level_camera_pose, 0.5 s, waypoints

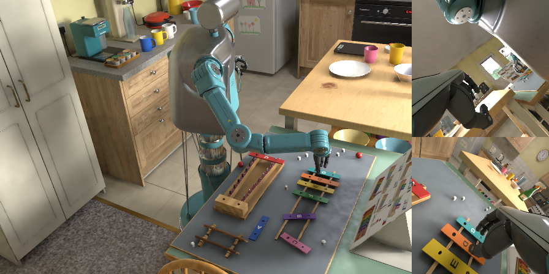R 361 1016 1279, 0 100 0, 52 0 85, 33, tips 15 23 124, 21 71 125, 4 71 125. L 129 917 2020, 50 64 -58, -42 76 49, 19, tips 16 -23 106, 17 -71 108, 7 -44 74. Base. Camera 1098, -5 54 84, 100 9 0
R590754570500600500552500585033t500500500i500500500m500500500 L532729755550564442458576549019t500500500i500500500m500500500 B500500500

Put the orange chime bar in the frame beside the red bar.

R590768570500600500552500585033i500499500 L532729755550564442458576549020
